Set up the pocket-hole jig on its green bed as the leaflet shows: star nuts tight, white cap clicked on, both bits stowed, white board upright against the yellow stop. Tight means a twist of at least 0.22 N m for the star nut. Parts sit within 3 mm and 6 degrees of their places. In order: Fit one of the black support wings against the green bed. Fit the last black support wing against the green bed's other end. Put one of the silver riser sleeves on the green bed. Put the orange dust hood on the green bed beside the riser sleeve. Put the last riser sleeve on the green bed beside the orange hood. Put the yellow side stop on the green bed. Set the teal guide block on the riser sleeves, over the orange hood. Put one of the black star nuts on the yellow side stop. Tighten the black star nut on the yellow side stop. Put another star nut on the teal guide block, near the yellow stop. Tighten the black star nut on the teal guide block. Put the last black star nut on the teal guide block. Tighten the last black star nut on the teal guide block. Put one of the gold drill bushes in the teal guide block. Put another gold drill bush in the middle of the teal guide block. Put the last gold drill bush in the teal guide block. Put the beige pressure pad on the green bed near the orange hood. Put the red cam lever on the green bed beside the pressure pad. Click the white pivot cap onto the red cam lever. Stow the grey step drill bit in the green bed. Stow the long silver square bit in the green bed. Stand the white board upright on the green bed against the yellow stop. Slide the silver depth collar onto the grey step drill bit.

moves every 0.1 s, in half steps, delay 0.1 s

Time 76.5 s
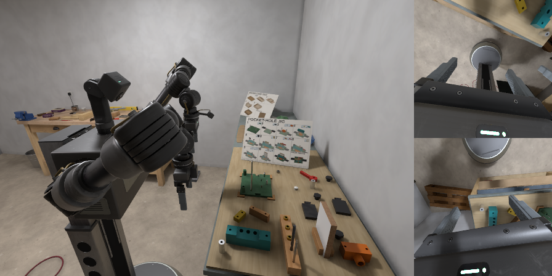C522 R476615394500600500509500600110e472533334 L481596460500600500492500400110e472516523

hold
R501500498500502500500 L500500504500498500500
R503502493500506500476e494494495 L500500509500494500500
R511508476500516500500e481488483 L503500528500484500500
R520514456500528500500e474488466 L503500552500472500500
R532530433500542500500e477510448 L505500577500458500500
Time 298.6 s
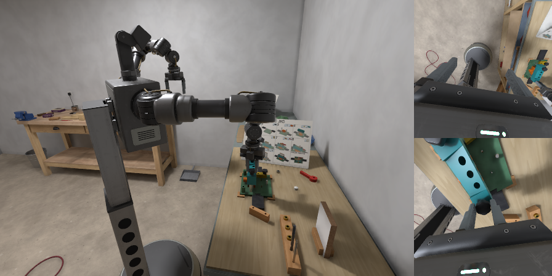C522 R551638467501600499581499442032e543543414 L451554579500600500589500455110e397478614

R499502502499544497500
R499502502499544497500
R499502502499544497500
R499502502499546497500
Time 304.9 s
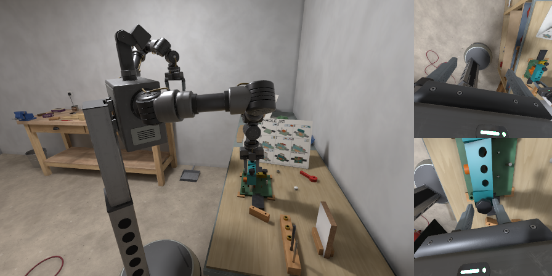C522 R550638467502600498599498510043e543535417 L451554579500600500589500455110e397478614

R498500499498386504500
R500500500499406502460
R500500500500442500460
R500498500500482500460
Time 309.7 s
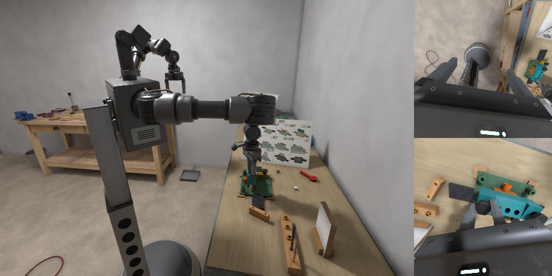C522 R550639467502600498476502597032e543545413 L451554579500600500589500455110e397478614

R499500502499434502500
R499498502499400502500
R499498502497382501500e501484507
R500498500497370501500
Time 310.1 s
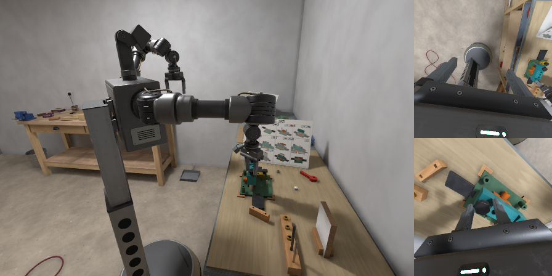C522 R550638467502600499429502570043e543544414 L451554579500600500589500455110e397478614

R498498499497368503500
R498498499497366503500e502484505
R501500498497366501500
R501500498497366501500e501478507
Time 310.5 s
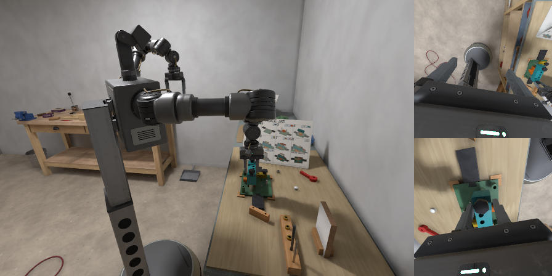C522 R550638467502600498400502492043e543541415 L451554579500600500589500455110e397478614

R500500500498366504500
R500498500498366504500
R500500500497366503500
R500500500497368501500e500484509
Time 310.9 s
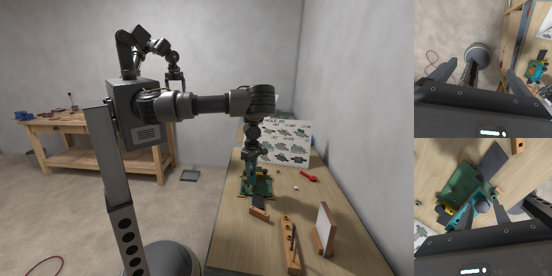C522 R550638467501600498442499418043e543538416 L451554579500600500589500455110e397478614

R499500502497368501500
R500500500499368502500
R500498500498366504500e500496500
R501498498498366504500
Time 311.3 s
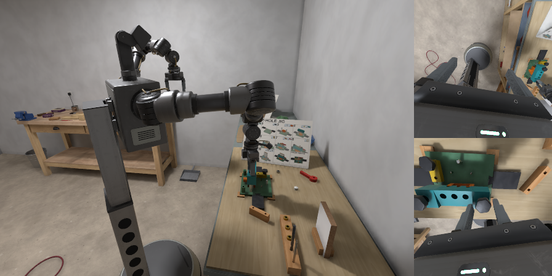C522 R550638467502600498525498403043e543535417 L451554579500600500589500455110e397478614

R501500498497368501500e500502500
R500500500497366501500e500504500
R500500500497366501500
R500500500498366504500
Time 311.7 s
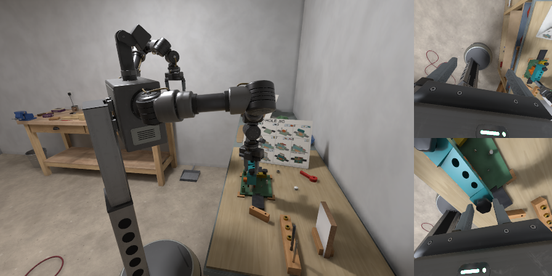C522 R550638467502600498594497467043e543536417 L451554579500600500589500455110e397478614

R500500500498368504500e500502500
R498500499497368503500
R498500499497370501500
R500500500499384502500e500504496
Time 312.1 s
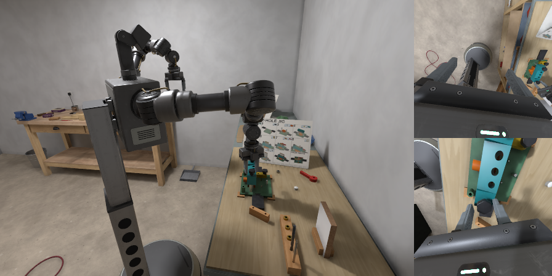C522 R550638467502600498587499549043e543535418 L451554579500600500589500455110e397478614

R500500500499404502460
R500500500499444502460
R500500500500482500460
R500500500500528500500
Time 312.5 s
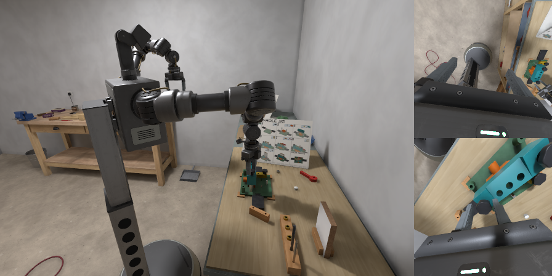C522 R550638467502600499568500574033e543536417 L451554579500600500589500455110e397478614

R499500497500564500467
R497500497501598498500
R497500497501620498500
R497500497502630496500
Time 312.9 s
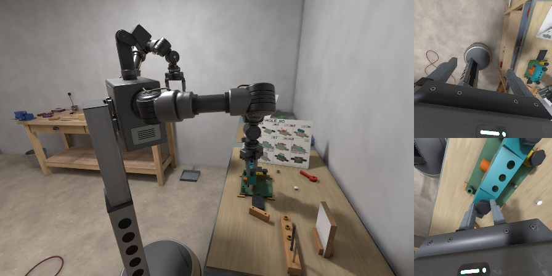C522 R550638467501600498596499530032e543538416 L451554580500600500589500455110e397478614

R497500497502634496500
R495500498502634496500
R495500498502628496500e499512493
R493500497502602496500
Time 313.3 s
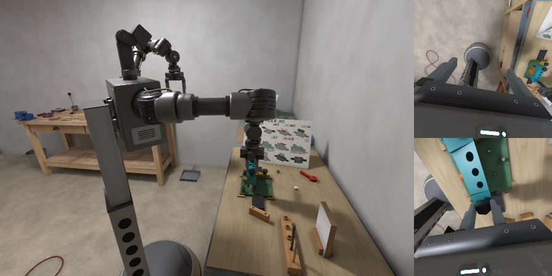C522 R551638467501600499585499447032e543542414 L451554579500600500589500455110e397478614

R493500497499572497500
R493500497498552499500
R492500499498546499500
R492500499498544499500
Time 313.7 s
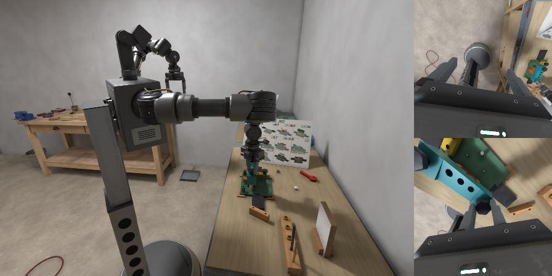C522 R551638467502600499554498416032e543543413 L451554579500600500589500455110e397478614

R492500499498550499500
R490500498500576500500
R490500498500608500500
R490500498500626500500e500498504 Le501500498
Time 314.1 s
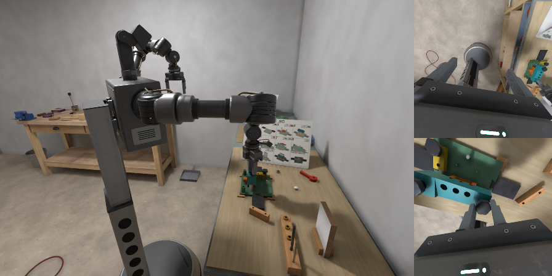C522 R551638467503600499513498401032e543545413 L451554579500600500589500455110e397478614

R491500500503632499500e502490505 Le500500500
R491500500503632499500e501498503
R490500502504634500500e501508498
R490500502505634498500e500498496 Le500500500
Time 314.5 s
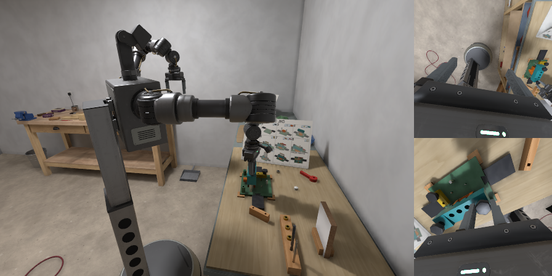C522 R551638466502600497434499425032e543544414 L451554579500600500589500455110e397478614

R492500503506634496500e500498496
R492500503504634495500
R494500504503630497500
R494500504503604497500e499506497
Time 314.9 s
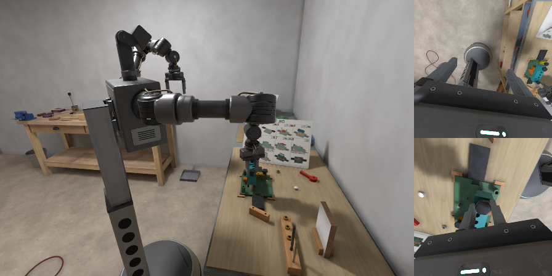C522 R550639466501600497400501501032e543545414 L451554579500600500589500455110e397478614

R496500505503572497500e500490500 Le502498501
R496500505503552497500
R496500505502544496500e501490503
R496500505501544498500
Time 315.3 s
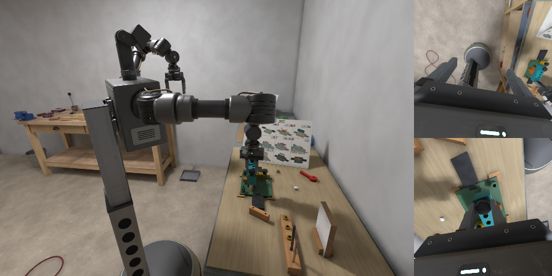C522 R550639466501600498409502541032e543544413 L451554579500600500589500455110e397478614

R497500503501550498500
R497500503502576496500
R497500503502602496500
R497500503502610496500
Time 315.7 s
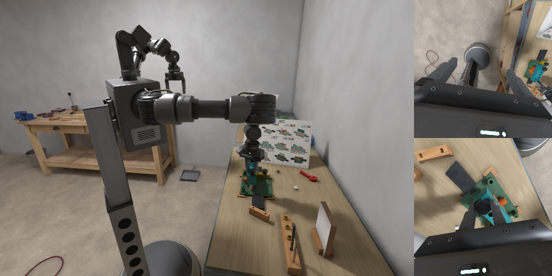C522 R550639466501600499436502577032e543545413 L451554579500600500589500455110e397478614

R498500504501596498500
R499500502501560498500
hold
R499500502500506500500
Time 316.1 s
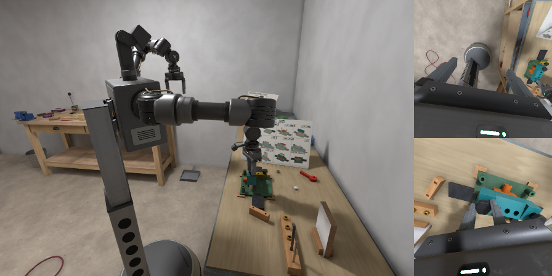C522 R550639467502600498476502597032e543547412 L451554579500600500589500455110e397478614

hold
hold
R499500502500468500511e502488505
R499498502497434501500
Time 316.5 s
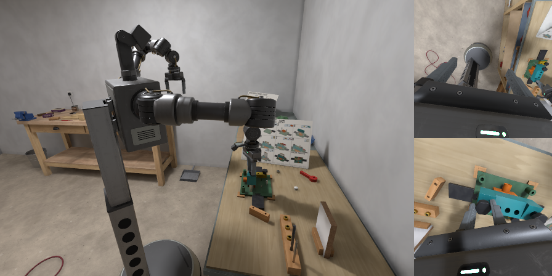C522 R550639467502600499465502594043e543547413 L451554579500600500589500455110e397478614

R500498500497400501500
R500498500497382503500
R498500499498372504500
R500500500498368504500e501482507
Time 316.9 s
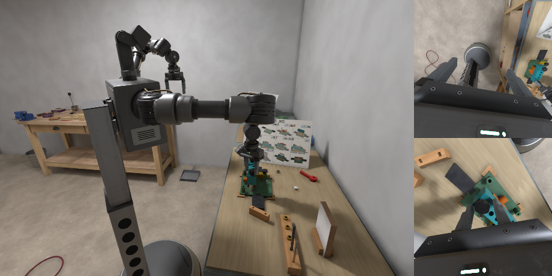C522 R550638467502600498415502553043e543544414 L451554579500600500589500455110e397478614

R501500498499368502500
R500498500497368501500
R498500499497366501500
R499500502497366501500e501480512
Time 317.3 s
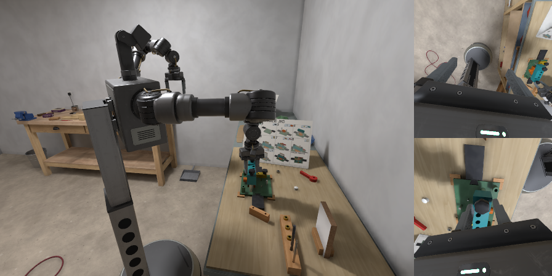C522 R550638467502600498408501460043e543542415 L451554579500600500589500455110e397478614

R500500500498366504500
R500498500497368503500
R501500498497368503500
R500500500497368501500e500484509
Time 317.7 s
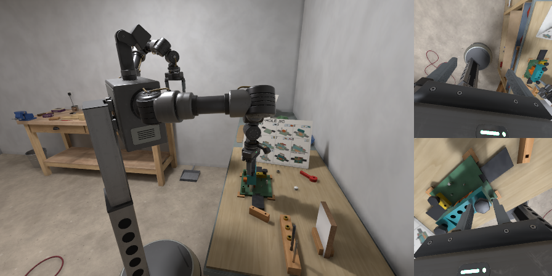C522 R550638467502600498471498404043e543538416 L451554579500600500589500455110e397478614

R500500500499366502500
R500498500499366502500
R500498500498368504500e500498500
R498500499497368503500
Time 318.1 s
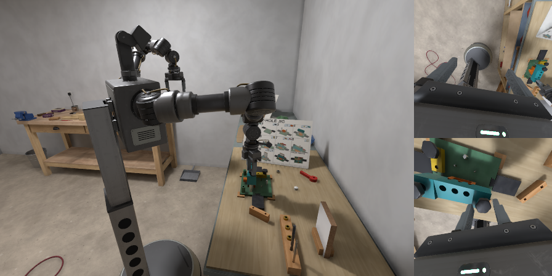C522 R550638467502600498554498416043e543536417 L451554579500600500589500455110e397478614

R500500500497368503500
R500500500499368502500e500502496
R500498500499368502500
R498500499499368502500
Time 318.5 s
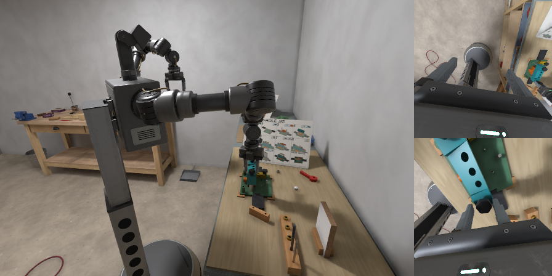C522 R550638467502600498597498476043e543536417 L451554579500600500589500455110e397478614

R498500499497368503500e500500504
R500500500497368503500
R502500501497384501500
R502500501499404502460
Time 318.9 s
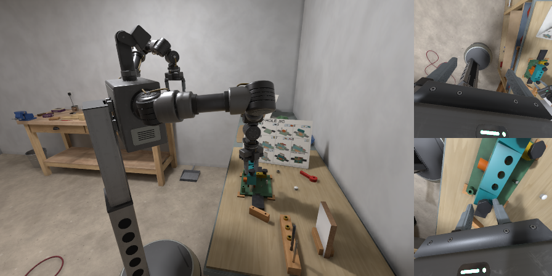C522 R550638467502600498578499562043e543535418 L451554579500600500589500455110e397478614

R500500500499444502460
R498500499499482502461
R496500498500528500500
R496500498501564498500
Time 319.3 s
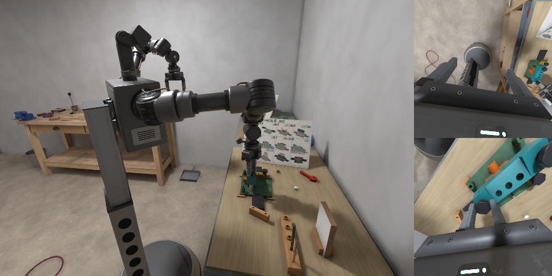C522 R550638467502600498571500571032e543535418 L451554579500600500589500455110e397478614

R496500498501598498500
R496500498503620499500
R496500498503632497500
R496500498504636495500
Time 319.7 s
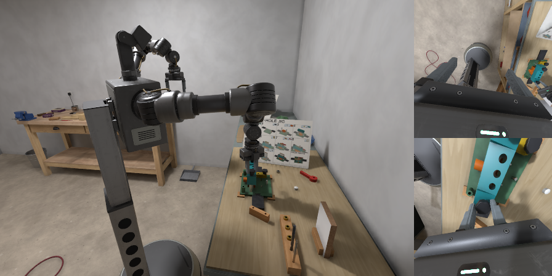C522 R550638467501600498600499498032e543538416 L451554579500600500589500455110e397478614

R496500498502636495500e500514491
R495500498502636496500
R495500498502636496500
R495500498500636496500
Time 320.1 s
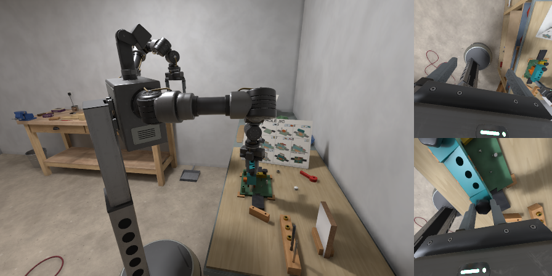C522 R551639467501600499563499422032e543541414 L451554579500600500589500455110e398478614

R493500497499636497500e501516498
R492500499501630498500e499512497
R492500499501602498500e499508497
R492500499500572500500
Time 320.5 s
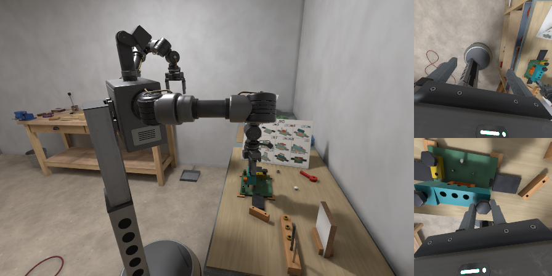C522 R551639467503600499498499400032e543544413 L451554579500600500589500455110e397478614

R491500500500552500500
R493500501502546501500
R493500501502544501500
R493500501502550501500
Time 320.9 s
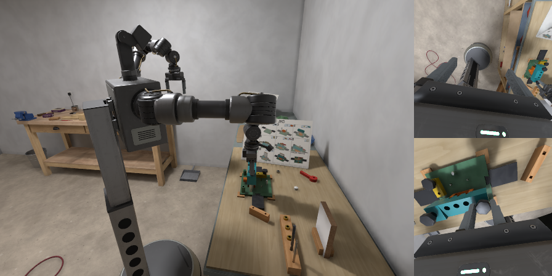C522 R551639467503600498467499406032e543545414 L451554579500600500589500455110e397478614

R493500501502578501500e500492500 Le502500501
R493500501504608500500
R493500501505628498500e501498498
R493500501505634498500
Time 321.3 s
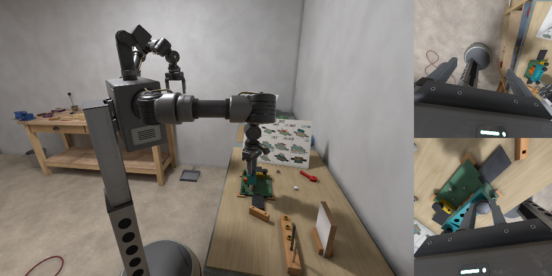C522 R551639466502600497413500450032e543544414 L451554579500600500589500455110e397478614

R495500502504636495500e501494498 Le500500500
R495500502504636495500
R495500502504636495500
R495500502504634495500e501502498
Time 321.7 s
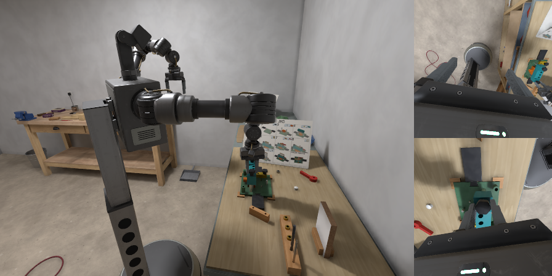C522 R550639466501600498406502535032e543545413 L451554579500600500589500455110e397478614

R497500503502634495500e501490503 Le500500500
R497500503502630496500
R497500501502618496500
R497500501501598498500
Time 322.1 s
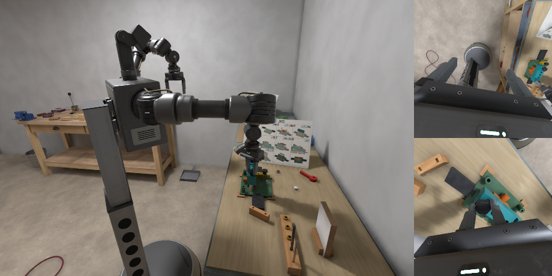C522 R550639467501600499452502588032e543545413 L451554579500600500589500455110e397478614

R497500501501560498500
R497500501500526500500
hold
hold
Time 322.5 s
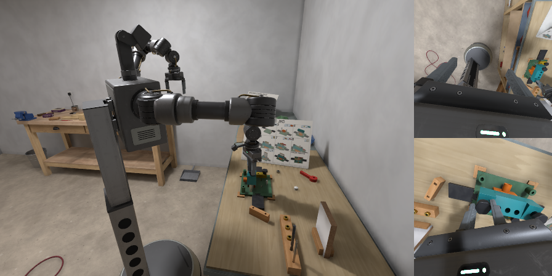C522 R550639467501600499477502597032e543546413 L451554579500600500589500455110e397478614

R497500501498470499511e503490508
R497498501497436501500 Le498498499
R497498501497400501500
R499498502497380501500
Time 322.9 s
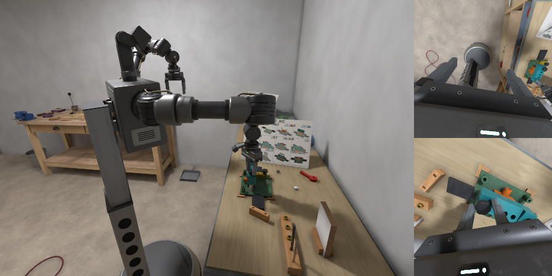C522 R550638467502600498437502578043e543544414 L451554579500600500589500455110e397478614

R502502501497370501500
R503500499497366503500
R501500498497368503500e502484505
R500500500497368503500
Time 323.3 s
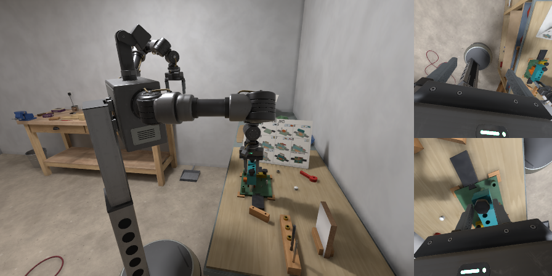C522 R550639467502600498401502514043e543542415 L451554579500600500589500455110e397478614

R498498499498368504500e501478507
R500498500498368504500
R500500500499368502500
R500502500497368501500e501482507
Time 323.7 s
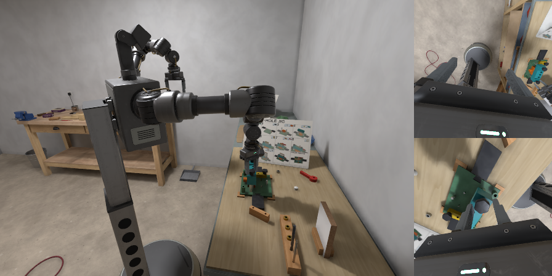C522 R550639467501600498425500434043e543539416 L451554579500600500589500455110e397478614

R500500500497368501500
R500498500497366501500
R499498502498366504500e500498500
R498500499498368504500
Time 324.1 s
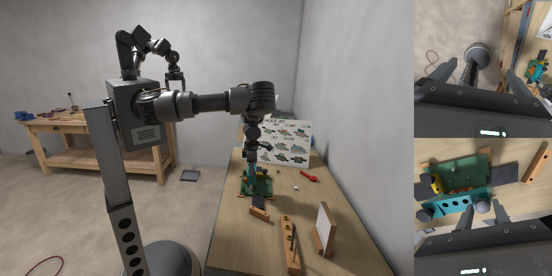C522 R550639467502600498502498400043e543536417 L451554579500600500589500455110e397478614

R501500498498368504500
R501500498497366501500e500502500
R500500500497366501500
R498500499497368501500
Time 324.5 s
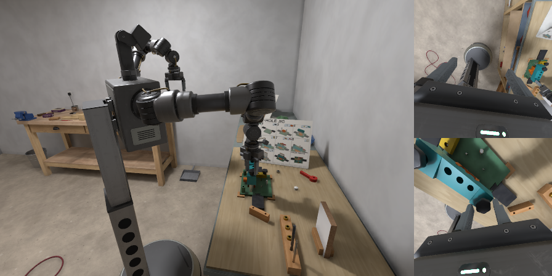C522 R550639467502600498577497437043e543536417 L451554579500600500589500455110e397478614

R500500500498366504500e500498500
R500498500498368504500
R500500500498368504500
R500500500497370501500e500496504
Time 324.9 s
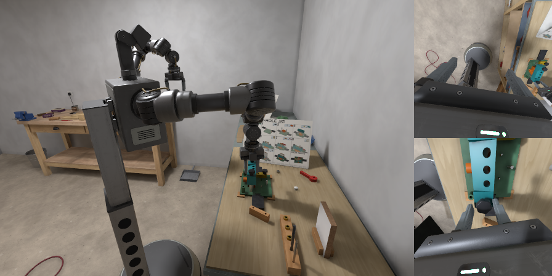C522 R550639467501600498596499528043e543535418 L451554579500600500589500455110e397478614

R500500500499384502500e499512497
R500498500499404502460
R500500500499444502460
R500498500500480500460
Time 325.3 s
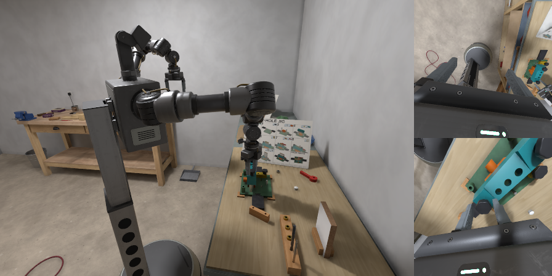C522 R550639467502600499569500573035e543536417 L451554579500600500589500455110e397478614

R498500499500526500465
R498500499500560500500
R498500499501592498500
R498500499502610496500
